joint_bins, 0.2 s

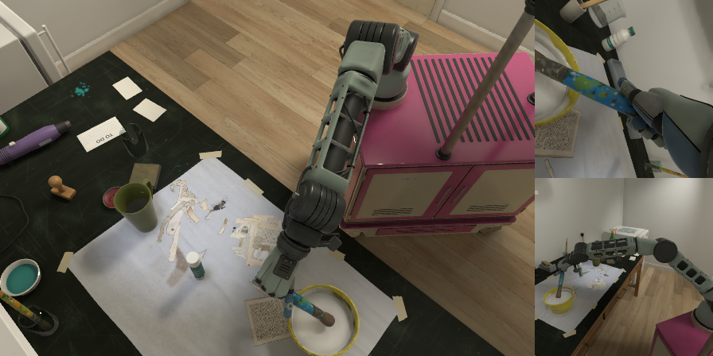R joints -59 48 12 53 -36 35 5, 706 742 150, 41 -1 -91, 30 94 13, 0, tips 54 81 67, 18 31 52, 5 35 44, -10 35 39, -24 37 42. Camera 710 982 960, -2 -53 -85, -100 4 0

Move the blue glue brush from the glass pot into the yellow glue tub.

129 130 128 136 130 119 134 0 128 128 128 128 128 128 128 128 128 128 128 128 128 128 128
